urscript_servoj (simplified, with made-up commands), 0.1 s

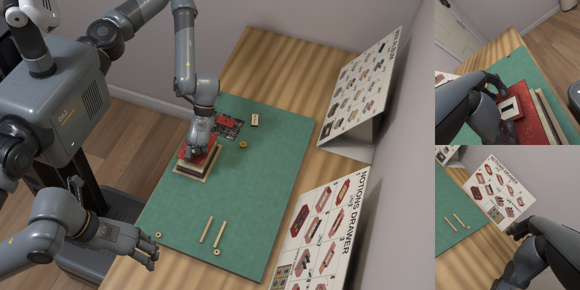R joints 6 75 28 119 -95 90 -169, 439 -302 305, -1 0 -100, 97 25 0, 96, tips 17 -13 122, 29 106 123, 6 107 125, -18 107 121. L joints 79 92 -94 141 98 -33 -22, 405 135 95, 0 1 -100, -20 98 1, 24, tips 17 -19 108, 26 -74 108, 6 -45 63, -13 -42 57. Torso joints 639. Base. Camera 760 -568 1205, -22 55 -81, 93 38 0
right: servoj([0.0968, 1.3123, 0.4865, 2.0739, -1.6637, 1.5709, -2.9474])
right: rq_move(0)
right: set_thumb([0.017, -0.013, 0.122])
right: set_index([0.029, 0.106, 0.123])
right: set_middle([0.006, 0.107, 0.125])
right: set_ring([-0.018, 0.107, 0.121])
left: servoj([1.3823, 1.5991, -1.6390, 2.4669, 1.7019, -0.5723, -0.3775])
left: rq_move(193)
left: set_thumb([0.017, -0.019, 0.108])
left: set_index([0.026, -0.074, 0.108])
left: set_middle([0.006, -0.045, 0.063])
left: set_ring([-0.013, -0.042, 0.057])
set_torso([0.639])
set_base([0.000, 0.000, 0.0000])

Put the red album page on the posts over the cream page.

left: servoj([1.3688, 1.5923, -1.6480, 2.4659, 1.6774, -0.5603, -0.3697])
left: rq_move(233)
left: set_thumb([0.018, -0.026, 0.106])
left: set_index([0.025, -0.067, 0.106])
set_base([0.000, 0.000, -0.0002])
